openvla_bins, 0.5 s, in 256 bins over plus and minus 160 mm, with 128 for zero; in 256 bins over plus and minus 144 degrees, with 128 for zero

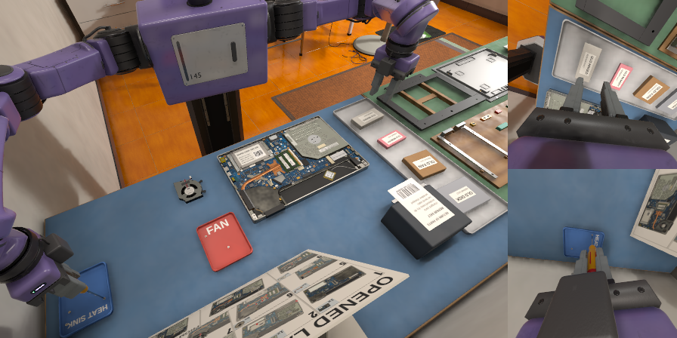R -316 199 455, 4 62 79, 72 53 -45, 16. L 365 -217 749, 4 62 79, 64 59 -49, 34. Base. Camera 1390, -4 -62 -78

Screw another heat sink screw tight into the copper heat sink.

165 87 125 127 117 114 1 128 128 128 128 128 128 93 128 128 128
